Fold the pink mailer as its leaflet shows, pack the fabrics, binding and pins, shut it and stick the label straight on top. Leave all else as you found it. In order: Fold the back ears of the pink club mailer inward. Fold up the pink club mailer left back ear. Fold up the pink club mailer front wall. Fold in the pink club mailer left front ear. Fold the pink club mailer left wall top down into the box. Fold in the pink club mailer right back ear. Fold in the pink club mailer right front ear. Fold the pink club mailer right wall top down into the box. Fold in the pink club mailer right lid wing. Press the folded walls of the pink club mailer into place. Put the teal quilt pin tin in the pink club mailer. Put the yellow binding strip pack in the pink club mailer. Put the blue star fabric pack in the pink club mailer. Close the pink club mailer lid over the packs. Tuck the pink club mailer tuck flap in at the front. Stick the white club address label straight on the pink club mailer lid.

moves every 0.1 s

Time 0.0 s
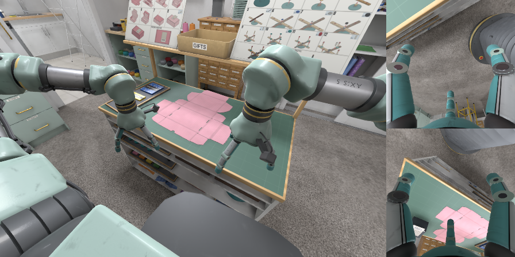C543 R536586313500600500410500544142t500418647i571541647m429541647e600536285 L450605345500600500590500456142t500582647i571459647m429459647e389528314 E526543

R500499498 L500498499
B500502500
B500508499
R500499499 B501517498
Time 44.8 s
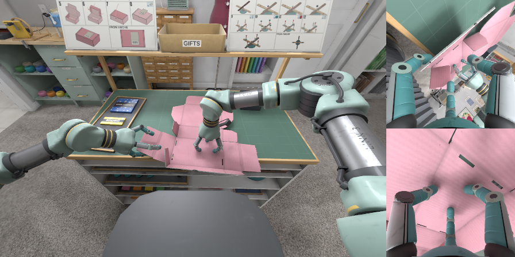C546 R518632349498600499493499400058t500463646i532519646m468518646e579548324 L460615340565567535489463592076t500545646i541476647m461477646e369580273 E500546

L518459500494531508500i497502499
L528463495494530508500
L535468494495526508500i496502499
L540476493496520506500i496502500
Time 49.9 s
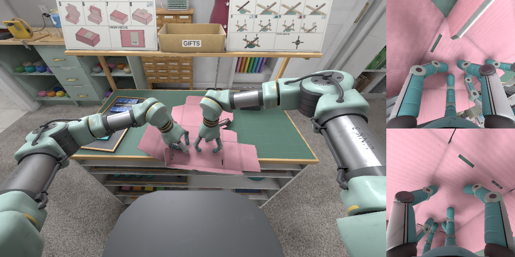C546 R518632350498600500493499400058t500463646i532518647m468518646e579548324 L492633348541591504547476585023t500523647i511493642m481489646e407579314 E500546

R502492499i508502504 Li522489509
R510479501500504508500t500498500i510504504m498501500 Li525487510
R523470505498513516500i510504502 L502513497i529484511
R535464508495521523500t500496500i502502498m497502500 Li533483512
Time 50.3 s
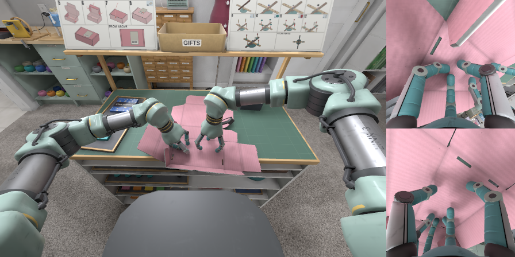C546 R519629349494600499491499400064t500462646i539520650m467519646e586546321 L492633348541591504547476585021t500523647i508495641m480489646e407579312 E500546

R542465509493525527500i496500497m497502500 Li535482512
R543466510492526528500t500496500i497501497m496503500 Li537481511
R543467512492527528500m497502500 Li538479510
R543469517492527528500t500496500i502502499m496502500 Li539479510
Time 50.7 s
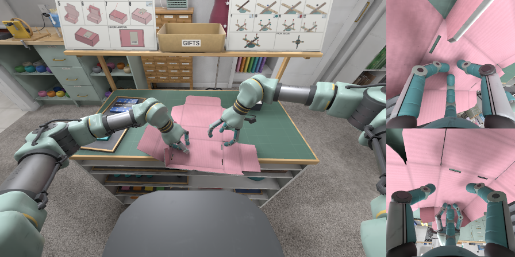C546 R532616353461592498463483409069t500457646i537522647m463521646e609550310 L492633348541591504547475585022t500523647i510494642m480489646e406579313 E500546

R542473523491527528500 Li540478509
R539480532491527527500t500495500i504502500m496502500 L500515497i541477509
R534488541491527527500m497502500 Li542477508
R530495547492527527500t500495500i504502500m496503500 Li543476508
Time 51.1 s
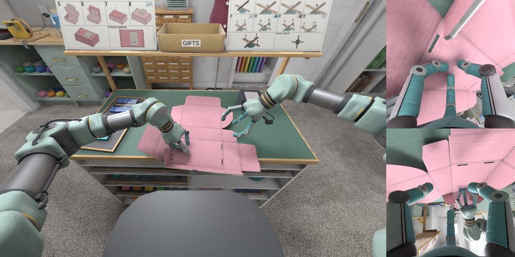C546 R545608362435576506446460426078t500453646i541524647m460523646e620558300 L492632348540591504547475585023t500523647i512493642m480489646e406579313 E500546

R528498551492527527500t500497500m497502500 Li543476507
R526504550492527527500t500496500i504502500m496502500 Li544476507
R523512548492526527500 Li545475507
R516527540494522522500m498501500 Li545475507
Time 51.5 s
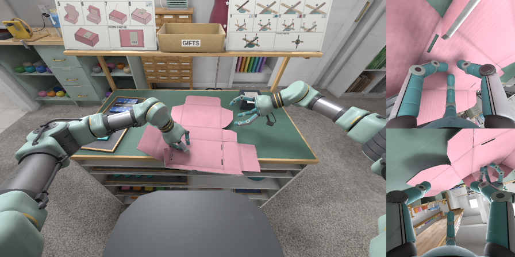C546 R553608379419554522443436448086t500449646i544525647m456525646e619569299 L492632348540591504547475585024t500523647i513493642m480489646e406578313 E500546

R507543529496514513500 Li546475507
R494544518
R481531510
R471514506
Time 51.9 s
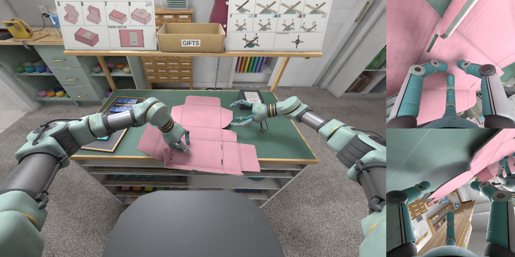C546 R554620387416545530446428457088t500448646i545526647m455526646e613579302 L492632348540591504547475585025t500523647i513492642m480489646e406578313 E500546

R466503504
R470500502500500500500
R480499501
hold
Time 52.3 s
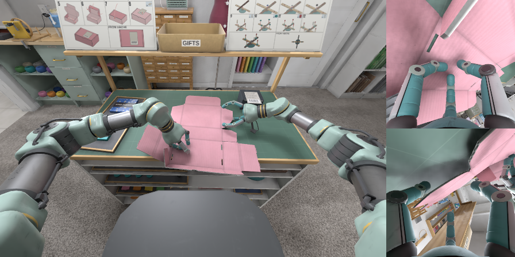C546 R544622388416545530446428457088t500448646i545526647m455526646e610581304 L493632348540591504547475585025t500523647i513492642m480489646e406578313 E500546

hold
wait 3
R499500501
R498500501
R498500501
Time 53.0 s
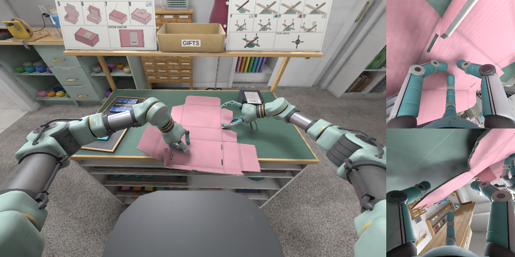C546 R543622389416545530446428457088t500448646i545526647m455526646e609581304 L493632348540591504547475585025t500523647i513492642m480489646e406578313 E500546

hold
hold
R488499501
R478498501501499499500
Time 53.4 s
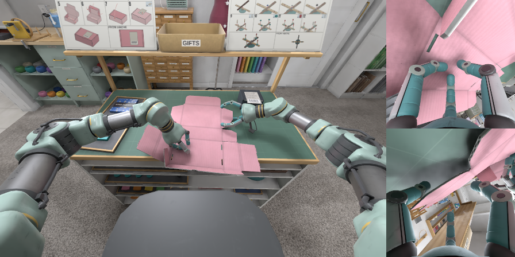C546 R542622389416545530446428457088t500448646i545526647m455526646e609581304 L493632348540591504547475585025t500523647i513492642m480489646e406578313 E500546

R476489492507494497500
R483481482514487495500
R493477473520482494500e516488492
R497479469523478494500
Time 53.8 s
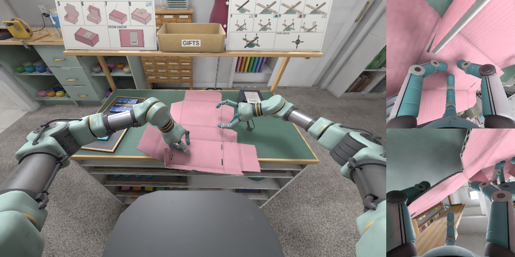C546 R537617383415545526449439439088t500448646i545526647m455526646e611579304 L493632348540591504547475585025t500523647i513492642m480489646e406579313 E500546

R500484468524477494500
R501488469524477494500
R502489471522477495500
R503490472519478497500
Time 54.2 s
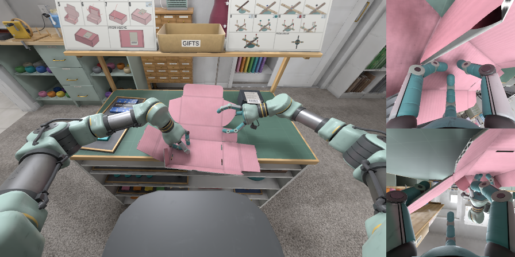C546 R537613374412545517463459417088t500447646i545526647m455526646e616577300 L493632348540591504547475585025t500523647i513492642m480489646e406579313 E500546

R503491473517479498500
R502492474517480498500
R500493475517480499500
R498493476517481499500t500502501
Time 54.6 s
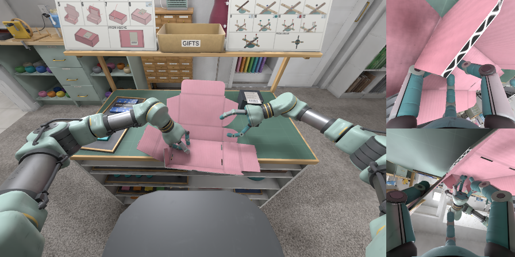C546 R539610364411545504486480403089t500446646i545526647m455526646e618576298 L493632348540591504547475585025t500523647i513492642m480489646e406579313 E500546

R496494477516481500500
R496496478516482500500
R496503481512488501500t500503500
R498511484509495502500
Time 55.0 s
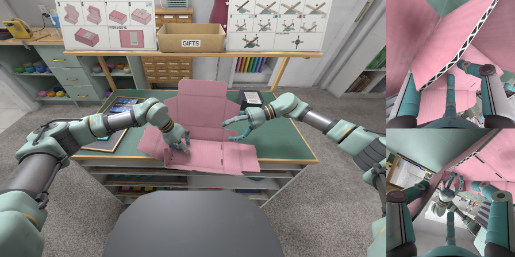C546 R538610357411545496503497400089t500446647i545526647m455526646e620576296 L493633348540591504547475585025t500523647i513492642m480489646e406579313 E500546

R499517487506501503500t500504500
R500520488505504503500
R500521488504506503500
R500522488504506503500t500505499
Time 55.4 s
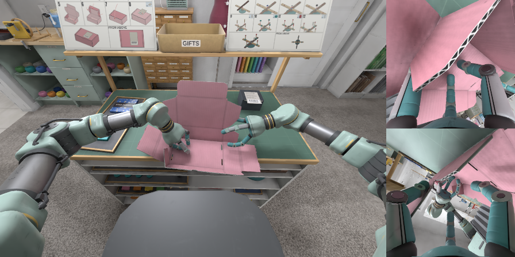C546 R538615354409542501500503400089t500446647i545526647m455526646e623581291 L493632348540591504547475585025t500523647i513492642m480489646e406579313 E500546

R500523491
R500524495t500506499
R499524498
R499524499t500506500
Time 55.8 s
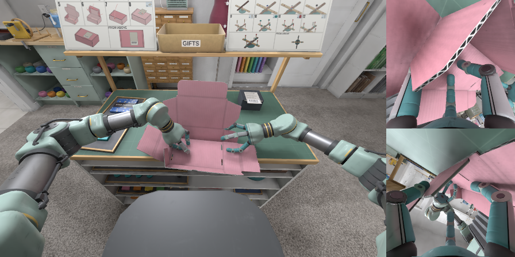C546 R538623352408540506496506400087t500447646i542526647m455526646e623585287 L493633348540591504547475585025t500523647i513492642m480489646e406579313 E500546

R499517500
R498515499t500506500i506500500
Ri511502500
Ri515503500
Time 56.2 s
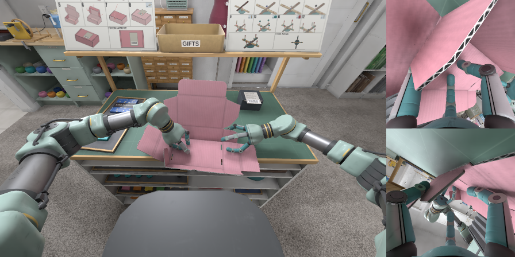C546 R539625353409541505497505400081t500447646i532526646m455526646e623586288 L493633348540591504547475585025t500523647i514492642m480489646e406579314 E500546

Ri519501500
Rt500506500i522501500
R495510498i524501499 L497506496
R495514498i526502499 L497488494
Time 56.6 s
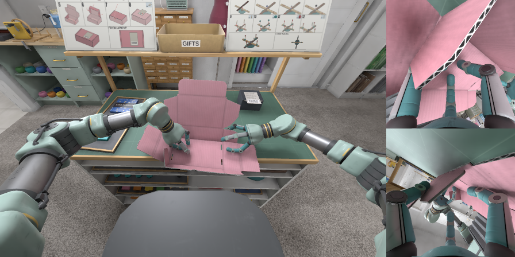C546 R539625352409542505497504400081t500448646i533527646m455526646e623586288 L493632348540591504547476585026t500523647i516492643m480489646e406579314 E500546

R495515498i529502499 L495475494497497500500t500503500i546473505m498498500
Ri531502498 L493471496496492500500
R495515497i534501498 L493473499495487500500t500505500i530480498m496497500
Ri536501497 L494475501494484500500i512491497
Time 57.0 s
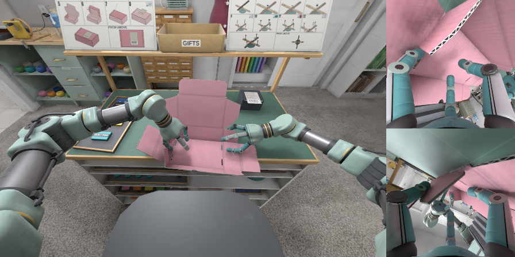C546 R540625352410542504496503400081t500448647i533527646m455526646e623585288 L491623347540592504539479590064t500527647i559467648m477487646e405574313 E500546

Ri538502496 L495475502494483500500t500497498i500499498m504503497
Ri540502495 L494476502493483500500t500504500i502498498m496498500
Ri542502495 L494476502494484500500t500507500i494504499m493496501
Ri543502494 L494476501494484500500i490506500
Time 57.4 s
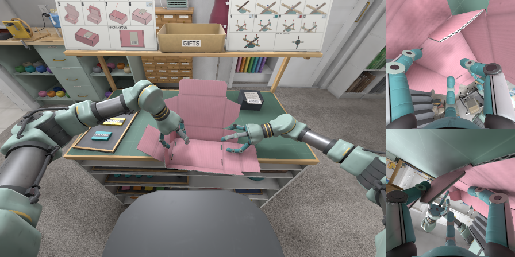C546 R539625352410542504496503400082t500448647i534528646m455526646e623585288 L490617347539592505523485596068t500530646i558466646m475486646e404570314 E500546

R496515497503500503500i545502493 L493477501494484500500t500507500i489507500m493496501
Ri546502492 L492477501494484500500i489506500
Rt500504500i547502491 L488479501493484501500t500505500i489506500m495497500
Ri547504491 L484481501493483501500i489506500
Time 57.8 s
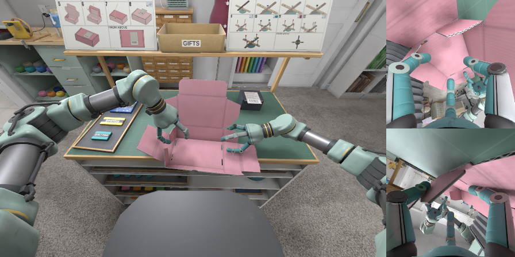C546 R539625352409542504496502400083t500448647i536527647m455526646e623585288 L487609348537593505503493600067t500538646i543475646m468481647e403567314 E500546

Ri548505490 L479485501493483501500t500505500m495497500
Ri549505489 L475491500494483500500
Ri550505488 L472495499494484500500t500505500i501500500m495497500
Ri551505488 L470499499494484500500i501499500
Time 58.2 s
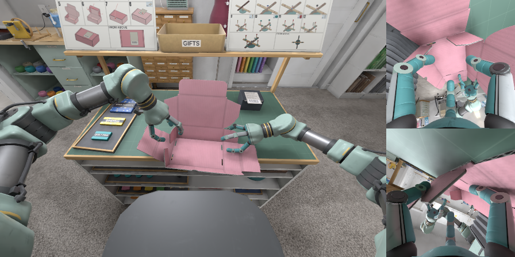C546 R539624352409542504496502400084t500448647i538528647m455526646e623585288 L479605348536593506483500599070t500543646i538478646m463479647e398565311 E500546

Ri552504487 L470501499494484501500t500505500i504498500m495497500
Rt500503500i552504487 L471502498493484501500
Ri553504486 L471502498493484501500t500506500i505497500m495497500
Ri553504486 L471501497493484501500
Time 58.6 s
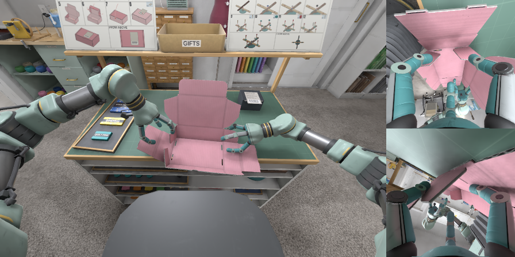C546 R539624352409542504496501400085t500448647i539527647m455526646e623585288 L469606347534594505466508594081t500548646i542476646m458476647e392565307 E500546

Ri554503486 L471501497494484501500t500506500i505497500m495497500
R498518497 L472501497494483501500
Ri554502485 L472501496494483500500t500505500i505497500m495497500
Ri554502485 L473501496494484500500m497498500
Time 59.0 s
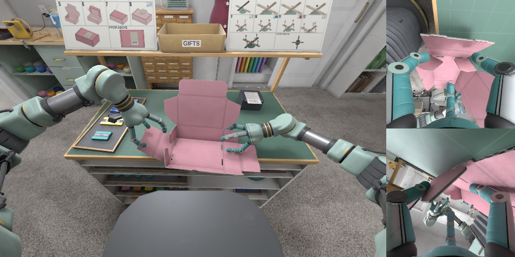C546 R539624352409542504496501400085t500448647i540526647m455526646e623585289 L461607346533594505450513586091t500553646i546473646m454473647e386565302 E500546

Rt500503500i554501485 L473500495494484500500t500505500i505497500m495497500
L473501495493484501500m497498500
Ri555501484 L474500495493484501500t500506500i505497500m495497500
Ri555500484 L474500495493484501500t500504500i503498500
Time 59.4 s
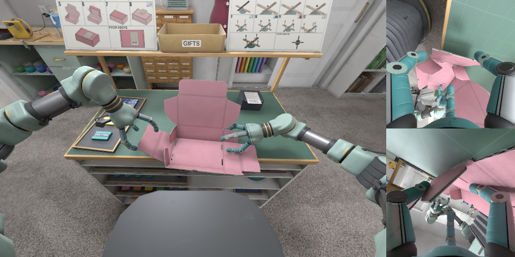C546 R539624352409542504496501400085t500448647i540526647m455526646e623585289 L450607344531595504434519572103t500560646i552470647m449470647e381565297 E500546

L480500495495486501500
L487500497
Ri555499484
Ri556499484
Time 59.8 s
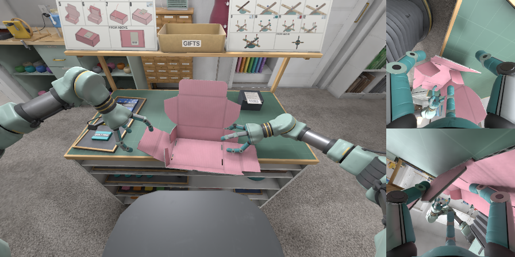C546 R539624352409542504496501400085t500447647i540526647m455526646e623585289 L446607343530595504427521565106t500561646i553469647m447469647e378564294 E500546

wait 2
L493499498498495500500t500503500i503499500m498499500
L485499496496490500500
L479499494494485500500t500505500i505497500m496497500
L477499493494484500500t500502500i502498500m497499500
